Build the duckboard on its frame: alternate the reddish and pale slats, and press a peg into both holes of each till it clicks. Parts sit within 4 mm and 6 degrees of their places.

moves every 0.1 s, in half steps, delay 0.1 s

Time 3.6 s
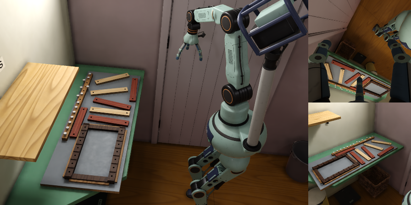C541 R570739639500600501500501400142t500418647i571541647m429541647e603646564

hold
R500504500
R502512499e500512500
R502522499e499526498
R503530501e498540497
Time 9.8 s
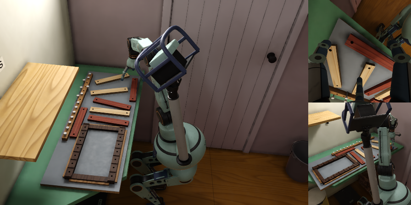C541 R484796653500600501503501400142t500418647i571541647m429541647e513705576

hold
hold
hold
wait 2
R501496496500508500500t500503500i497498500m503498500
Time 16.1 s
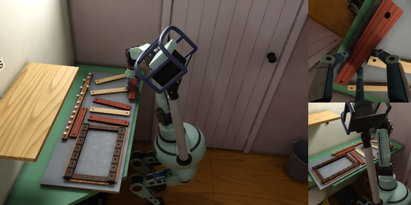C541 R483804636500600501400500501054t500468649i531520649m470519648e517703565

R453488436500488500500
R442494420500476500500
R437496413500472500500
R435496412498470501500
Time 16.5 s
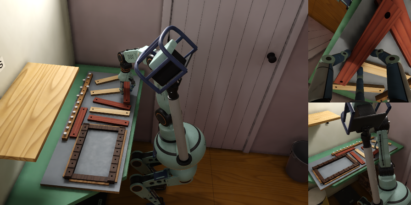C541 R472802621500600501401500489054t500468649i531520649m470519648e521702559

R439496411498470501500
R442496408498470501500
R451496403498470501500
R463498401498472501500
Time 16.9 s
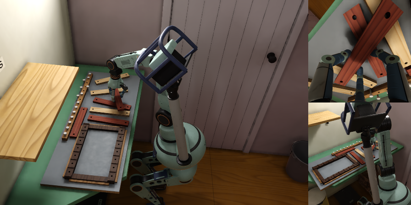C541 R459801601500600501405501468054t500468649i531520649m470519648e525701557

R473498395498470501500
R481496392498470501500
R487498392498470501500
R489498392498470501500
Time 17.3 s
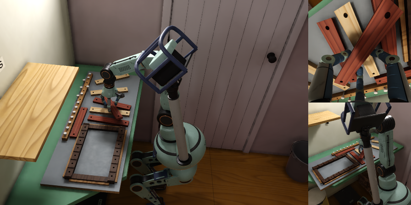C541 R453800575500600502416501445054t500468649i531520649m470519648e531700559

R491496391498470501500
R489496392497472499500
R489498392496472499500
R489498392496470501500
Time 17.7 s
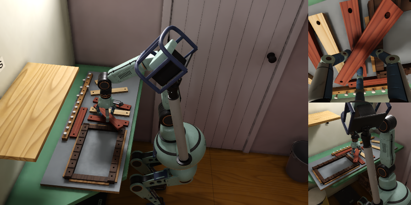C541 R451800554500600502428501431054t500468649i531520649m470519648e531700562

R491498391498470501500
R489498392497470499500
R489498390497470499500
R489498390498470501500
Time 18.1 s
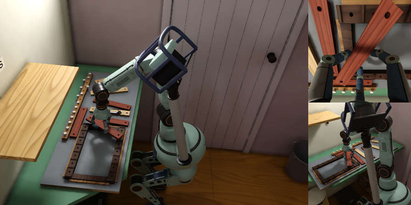C541 R449799530500600501445500416054t500468649i531520649m470519648e524701563

R489498392498470501500
R489498390497470499500
R489498392497472499500
R489498392498472501500
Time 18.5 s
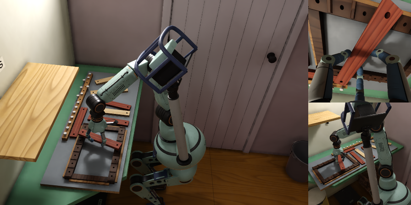C541 R447798503500600501468500405054t500468649i531520649m470519648e511705554

R489498392498470501500
R489498390498470501500
R489498392498476501500
R490498394498480501500
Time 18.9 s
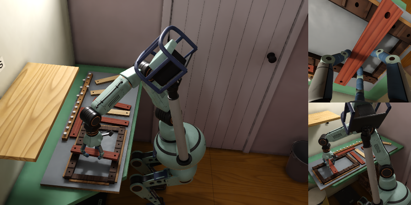C541 R444798479499600500488500401054t500468649i531520649m470519648e501711541

R491500410
R492502427
R496506451
R498508475500498500500
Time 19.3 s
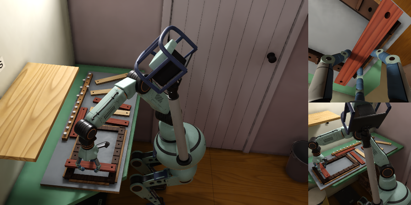C541 R443798464499600500493500400054t500468649i531520649m470519648e497717532

R499506490
R499504496498500501500
hold
hold
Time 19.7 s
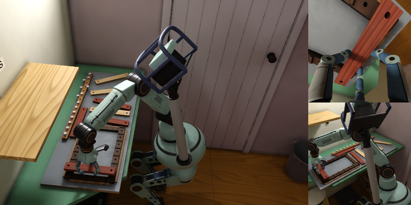C541 R443799462499600500493500400054t500468649i531520649m470519648e496718529

hold
R504508499
R506518498499500498500
R504520499
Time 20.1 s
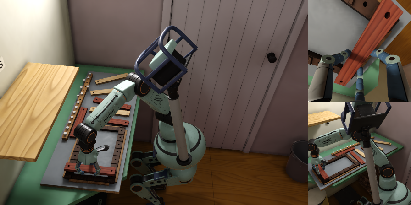C541 R443800461499600500493500400054t500468649i531520649m470519648e496718529

R502514499
R500506500
R500502500
hold
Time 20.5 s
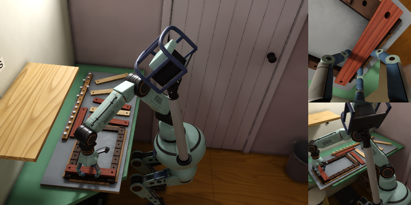C541 R444803461500600499493499400054t500468649i531520649m470519648e495719528

hold
Rt500505499i498497499m502497499
Rt500499500i499500500m501500500
Rt500498500i502501500m498501500
R500500500498500501500t500496500i504502500m496502500
R500494500490500501500t500488498i509504499m491504499
R499488498479500501500t500487497i510504498m489505498
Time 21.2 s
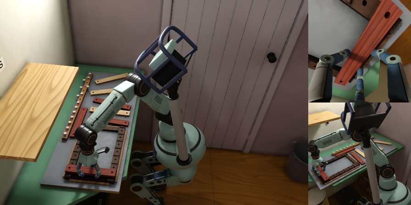C541 R444803461500600496493496400063t500462649i535522649m466521648e496718530

R499488492477500501500t500492497i506502498m494502498
R499492484484500501500t500499499i500499499m500499499
R497494480492500501500t500502500
R498498482t500502500i497498500
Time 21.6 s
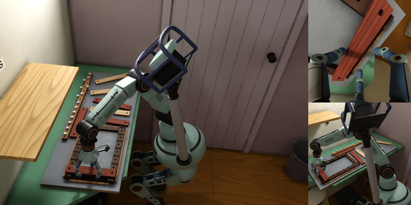C541 R443800458499599484493484402074t500455647i539523647m461523647e497716533

R501500489t500502500
R501498496
R499494498506500500500
R499490503512500498500
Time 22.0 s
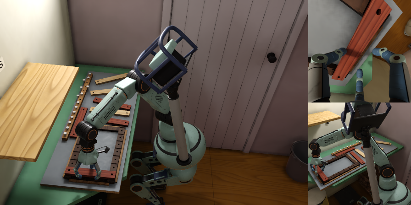C541 R443800457499599485493484401072t500456647i537522647m462522647e497716532

R501488516508500499500
R504488537
R505492566502500499500
R506498587504500499500
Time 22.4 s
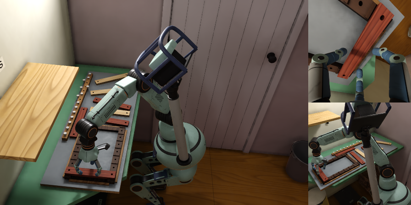C541 R444798462499599489493489401071t500457647i537522647m462522647e498716533

R508502599
R509502602504500501500
R510502604504502501500
R508504607
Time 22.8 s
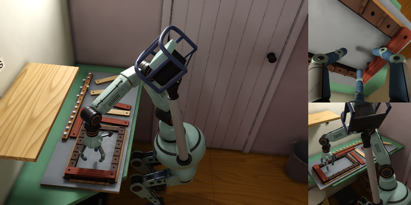C541 R445798484499600492493492401071t500457647i537522647m462522647e504709546

R508504607504500499500
R508504607
R507504603504500501500
R508504605506502500500
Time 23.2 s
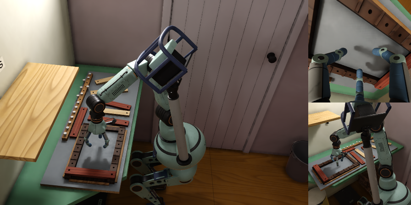C541 R447799508499600493493493401071t500457647i537522647m462522647e513704557

R508504607
R508504607506500498500
R510504604506500500500
R510504604
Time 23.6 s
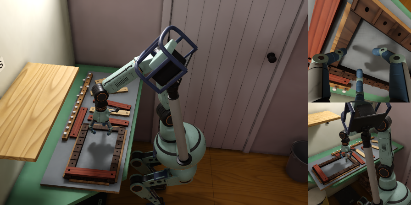C541 R449800531499600496492496400071t500457647i537522647m462522647e522702562

R508504605504502501500
R506504606
R506504608506500498500
R507504603
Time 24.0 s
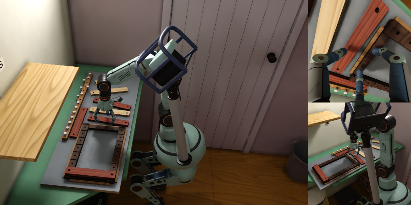C541 R451801558499600498491498400071t500457647i537522647m462522647e530700561

R505506591504500501500
R504508575
R502508550
R500508525
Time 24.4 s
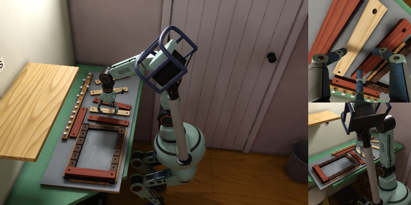C541 R452802573499600499491499400071t500457647i537522647m462522647e530701559

R499506511
R499504503
R500502500
hold
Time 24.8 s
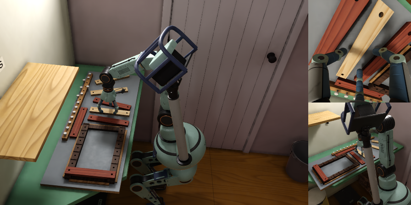C541 R453804575499600500491500400071t500457647i537522647m462522647e529701559

hold
R500514500
R499528498
R501530497
R500522500
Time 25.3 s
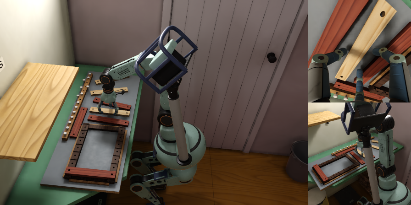C541 R453807575499600500491500400071t500457647i537522647m462522647e527701559

R500512500
R500506500
hold
hold
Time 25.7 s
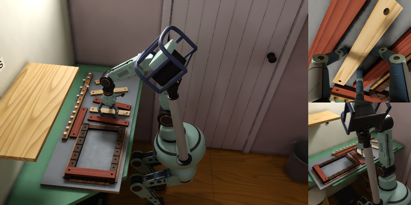C541 R453810575499600500491500400071t500457647i537522647m462522647e526701560

Rt500510500i499499500m507496500
Rt500509501i493495500m506496501
Rt500509501i494496501m506496501
Rt500510500m506496500
Rt500511499i497498500m507496500
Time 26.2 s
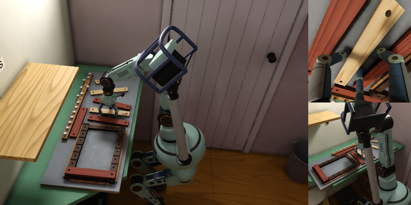C541 R453810575499600500491500400059t500465648i533519647m467519647e526701560

Rt500512499
Rt500513497
Rt500515496i498497500
Rt500518494m504495499
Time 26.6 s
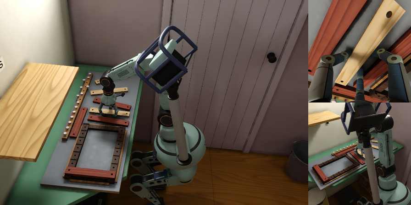C541 R453810575499600500491500400055t500469649i533521648m469520648e526701560

Rt500518493
hold
hold
R500494500
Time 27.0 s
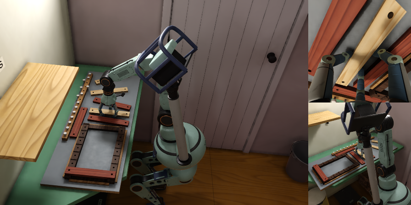C541 R453810575499600500491500400055t500473647i533524648m469523648e526701560

R500486500
R500476500
R499470496
R498468482
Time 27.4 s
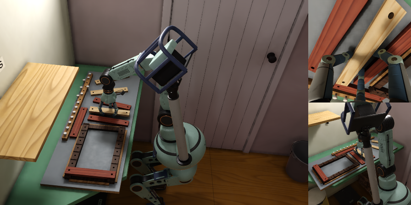C541 R453806575499600500491500400055t500473647i533524648m469524648e527701559

R497468461
R495478434
R492488412
R490494402
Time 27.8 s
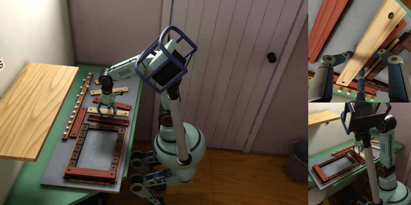C541 R451800561499600501491501400055t500473647i533524648m469524648e531700561

R491496404
R490496402
R490496402
R490498400498498501500
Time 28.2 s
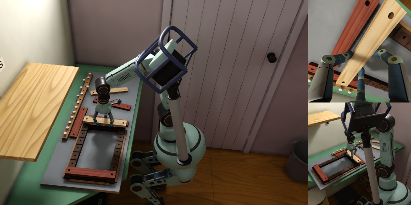C541 R450799542499600501491501400055t500473647i533524648m469524648e528701563

R490498402
R490498400
R490498400
R490498402
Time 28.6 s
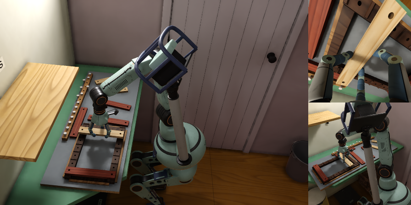C541 R448798520499600501492501400055t500474647i533525648m469524648e519702561

R490498402
R490498402499498498500
R492498399
R492498401
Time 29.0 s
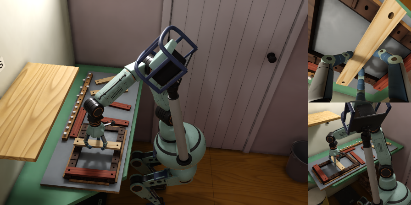C541 R446798499500600501493501400055t500474647i533525648m469524648e510706553

R491498404
R491500417
R494504432
R496506457
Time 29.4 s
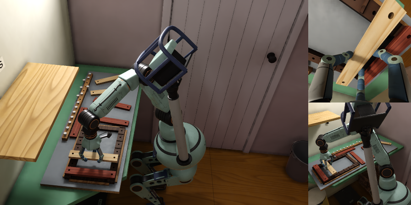C541 R444798477500600501493501400055t500474647i533525648m469524648e500712539

R499508477
R499506490498500501500
hold
R500500500
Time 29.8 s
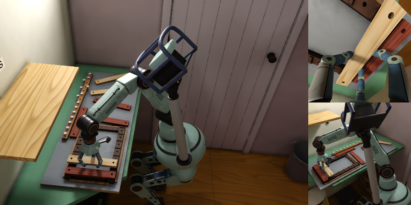C541 R444799474500600500493500400055t500474647i533525648m469524648e499713537

hold
hold
R500500506
R502502512
R503510509
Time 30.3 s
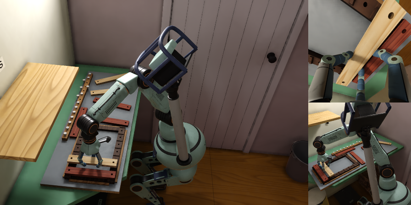C541 R444799475499600500493500400055t500474647i533525648m469524648e499713538

R501518504
R500520500
R500516500
R500508500
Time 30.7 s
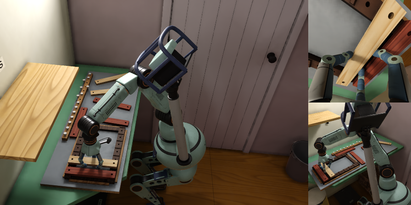C541 R444803476499600500493500400055t500474647i533525648m469524648e499713538

hold
hold
Rt500503500i498495500m503494499
Rt500501500i499498500m501498500
Rt500499500i501501500m499501500
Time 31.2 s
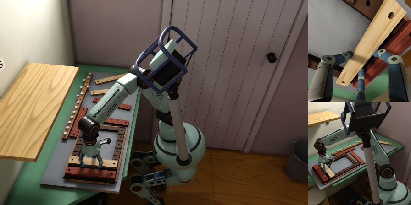C541 R444803476499600500493500400056t500473647i533524648m469524648e499713538

Rt500498499i503502500m497502500
Rt500496499i505503500m495503500
Rt500486499i509502499m491501499
Rt500488499i506499498m494498498
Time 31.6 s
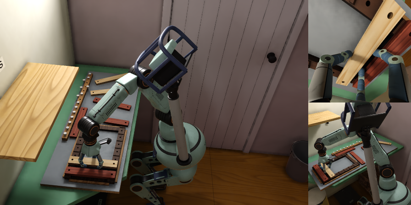C541 R444803476499600500493500400062t500470647i535526649m467526648e499713538

Rt500492500i502497499m498496499
R500500500498500501500t500499500i497496499m501496499
R501496502494500500500
R501492502487500500500i497497500
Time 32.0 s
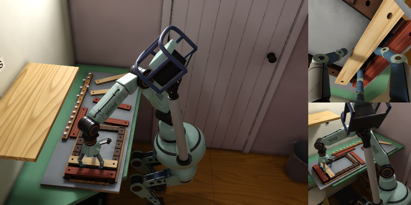C541 R444803476499600499493499400073t500458647i540524647m462523647e499713538

R498488494480500503500i499498500m501499500
R497486486477500501500m502498500
R499490479485500501500i498498500
R498496475
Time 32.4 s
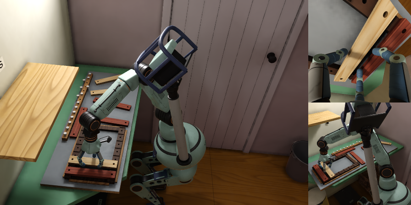C541 R444801474499599486493486401069t500459647i538522647m463522647e502711542

R499500479
R500498487
R501494496506498498500
R501490502512500498500
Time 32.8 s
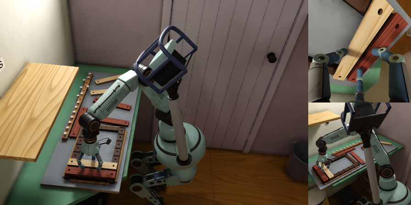C541 R443800470498599484493484402067t500458647i536520647m464520647e501712541

R501488515
R501488534
R503492560503500501500
R503498579504502501500
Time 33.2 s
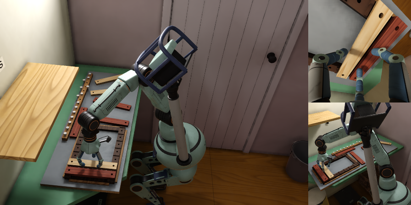C541 R444798473499599489493489401066t500459647i536520647m464520647e501711541

R505502591
R505506597504504499500
R504506595506504498500
R503506596
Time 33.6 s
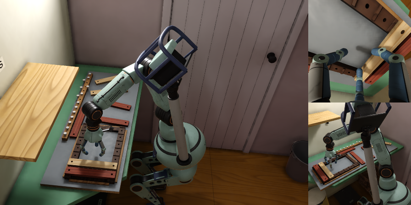C541 R445798495499600492491492401066t500459647i536520647m464520647e510706553

R503506598506502500500
R505504597506504500500
R505504597506504500500
R505506597
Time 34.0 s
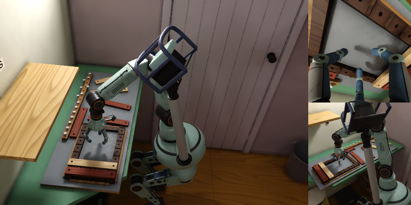C541 R445799514499600495489495401066t500459647i536520647m464520647e515703559

R503506598504504499500
R503504598506504498500
R504504595506502500500
R506506593506502500500
